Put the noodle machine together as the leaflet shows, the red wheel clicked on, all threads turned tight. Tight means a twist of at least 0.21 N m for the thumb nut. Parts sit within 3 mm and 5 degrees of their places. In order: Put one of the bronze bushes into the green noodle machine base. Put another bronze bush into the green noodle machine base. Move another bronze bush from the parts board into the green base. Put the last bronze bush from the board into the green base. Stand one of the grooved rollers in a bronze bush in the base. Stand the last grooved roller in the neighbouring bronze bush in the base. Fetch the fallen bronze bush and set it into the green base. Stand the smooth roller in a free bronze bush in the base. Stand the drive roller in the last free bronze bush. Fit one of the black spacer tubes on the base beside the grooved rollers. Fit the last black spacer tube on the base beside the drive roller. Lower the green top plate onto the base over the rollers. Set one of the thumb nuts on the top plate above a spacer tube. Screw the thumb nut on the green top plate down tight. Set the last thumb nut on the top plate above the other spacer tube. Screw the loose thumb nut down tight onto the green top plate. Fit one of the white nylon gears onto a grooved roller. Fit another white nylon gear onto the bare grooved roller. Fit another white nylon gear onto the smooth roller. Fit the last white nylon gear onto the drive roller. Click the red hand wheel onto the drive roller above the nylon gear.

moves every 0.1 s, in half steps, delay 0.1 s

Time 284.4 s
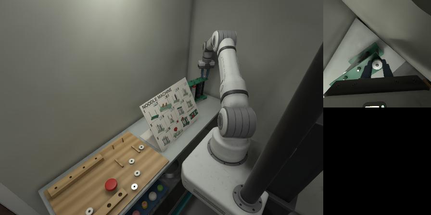C537 R578655539499600501600501504027e572562451

R503500499500584500500
R502500501500606500500
R502500501500610500500
R502500501500608500500
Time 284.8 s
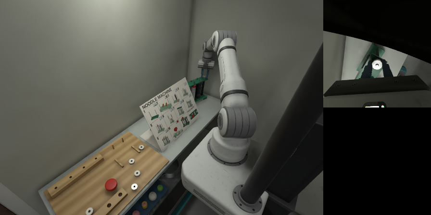C537 R578655539500600501585501447027e572562452

R502500501499608502500
R502500501499610502500
R502500501502602501510
R502500501502566501500
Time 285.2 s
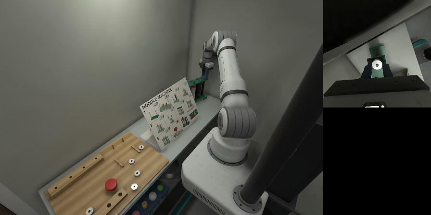C537 R578655538500600500515500401027e572562452

R501500503500526500500
hold
hold
R500500500
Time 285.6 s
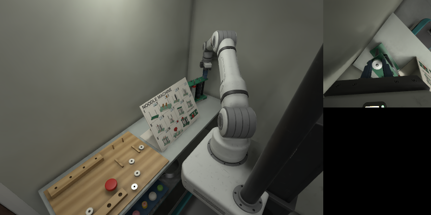C537 R578655539500600500504500400036e572562452

R499498497500494500500
R500498500500458500500
R500500500500416500500
R500502500500396500500
